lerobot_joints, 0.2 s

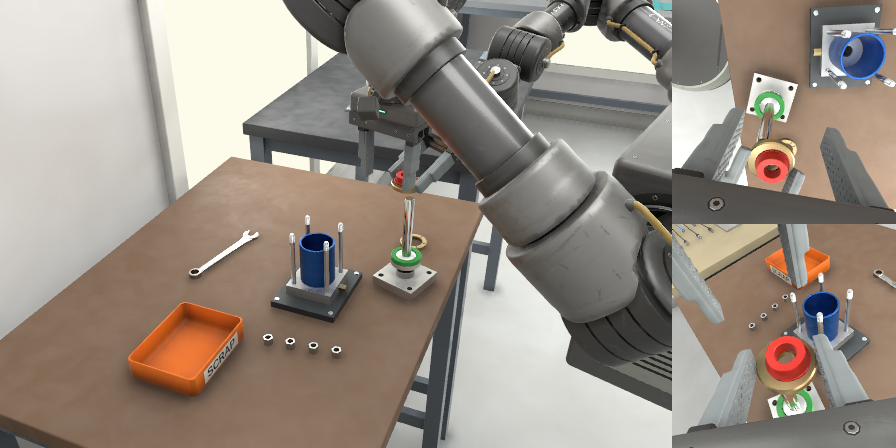R joints 111 34 -113 129 -14 -11 -75, 460 10 195, 23 84 -50, 97 -26 0, 47. L joints 131 10 -108 104 -70 36 95, 462 68 223, 0 0 -100, 100 0 0, 64. Torso joints 638. Base. Camera -3 776 658, 53 -67 -53, -78 -62 0
{"right_j1.pos": 111.4, "right_j2.pos": 34.4, "right_j3.pos": -112.8, "right_j4.pos": 129.3, "right_j5.pos": -13.6, "right_j6.pos": -11.5, "right_j7.pos": -74.8, "right_grip.pos": 43, "left_j1.pos": 130.5, "left_j2.pos": 9.6, "left_j3.pos": -107.7, "left_j4.pos": 104.5, "left_j5.pos": -69.7, "left_j6.pos": 36.1, "left_j7.pos": 95.2, "left_grip.pos": 58, "t1.pos": 638.0, "forward.pos": 0.0, "left.pos": 0.0, "turn_left.pos": 0.0}

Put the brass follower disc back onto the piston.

{"right_j1.pos": 110.8, "right_j2.pos": 33.4, "right_j3.pos": -113.9, "right_j4.pos": 130.9, "right_j5.pos": -12.3, "right_j6.pos": -14.3, "right_j7.pos": -75.2, "right_grip.pos": 31, "left_j1.pos": 130.5, "left_j2.pos": 9.5, "left_j3.pos": -107.7, "left_j4.pos": 104.4, "left_j5.pos": -69.7, "left_j6.pos": 36.1, "left_j7.pos": 95.1, "left_grip.pos": 58, "t1.pos": 637.7, "forward.pos": -0.1, "left.pos": 0.0, "turn_left.pos": 0.0}
